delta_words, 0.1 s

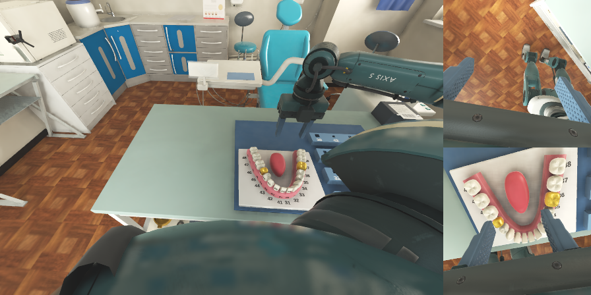R 210 344 368, 0 100 -1, 100 0 -6, 63. L -444 63 47, 0 100 0, 86 0 50, 110. Base. Head -30 48. Camera 534, 0 74 67, 100 0 0

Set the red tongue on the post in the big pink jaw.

done
